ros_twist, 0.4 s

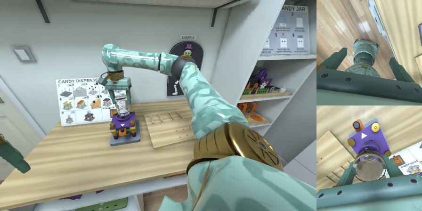R 541 -386 213, -1 0 -100, 91 42 0, 68. L 412 19 285, 0 0 -100, 0 -100 0, 110. Base. Head -60 32. Camera 144 -77 479, 43 -73 -53, -86 -51 0

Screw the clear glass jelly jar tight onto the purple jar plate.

right_twist: {linear: {x: 0.009, y: 0.011, z: -0.009}, angular: {x: 0.00, y: 0.00, z: 0.03}}
right_gripper: {position: 0.064}
left_twist: {linear: {x: 0.000, y: 0.000, z: 0.000}, angular: {x: 0.00, y: 0.00, z: 0.00}}
left_gripper: {position: 0.110}
cmd_vel: {linear: {x: 0.000, y: 0.000}, angular: {z: 0.000}}
head: {pan: 0.00, tilt: 0.00}
